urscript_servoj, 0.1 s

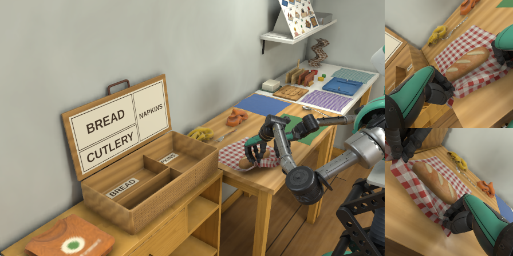R joints 39 30 -62 111 10 -80 64, 463 -34 816, 2 2 -100, 100 3 2, 1, tips 15 34 125, 21 51 126, 4 48 126, -13 47 122, -27 49 109. L joints 45 43 -50 111 38 -81 41, 491 136 875, -14 3 -99, -98 17 14, 0, tips 13 -40 124, 22 -48 125, 3 -49 126, -12 -47 122, -28 -49 109. Torso joints 272. Base. Camera -87 1342 1712, 54 -70 -46, -80 -61 0
servoj([0.6794, 0.5153, -1.0805, 1.9297, 0.1754, -1.4041, 1.1105]) # right
rq_move(253) # right
set_thumb([0.015, 0.034, 0.125]) # right
set_index([0.021, 0.051, 0.126]) # right
set_middle([0.004, 0.048, 0.126]) # right
set_ring([-0.013, 0.047, 0.122]) # right
set_little([-0.027, 0.049, 0.109]) # right
servoj([0.7851, 0.7426, -0.8673, 1.9363, 0.6666, -1.4077, 0.7177]) # left
rq_move(255) # left
set_thumb([0.013, -0.040, 0.124]) # left
set_index([0.022, -0.048, 0.125]) # left
set_middle([0.003, -0.049, 0.126]) # left
set_ring([-0.012, -0.047, 0.122]) # left
set_little([-0.028, -0.049, 0.109]) # left
set_torso([0.272])
set_base([0.000, 0.000, 0.0000])

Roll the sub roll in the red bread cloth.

servoj([0.6755, 0.5165, -1.0841, 1.9222, 0.1712, -1.3969, 1.1122]) # right
rq_move(255) # right
set_thumb([0.017, 0.058, 0.116]) # right
set_index([0.020, 0.038, 0.120]) # right
set_middle([0.005, 0.041, 0.122]) # right
set_ring([-0.013, 0.048, 0.122]) # right
servoj([0.7865, 0.7410, -0.8673, 1.9332, 0.6675, -1.4077, 0.7163]) # left
set_thumb([0.020, -0.076, 0.104]) # left
set_index([0.018, -0.027, 0.114]) # left
set_middle([0.005, -0.036, 0.120]) # left
set_base([0.000, 0.000, 0.0001])
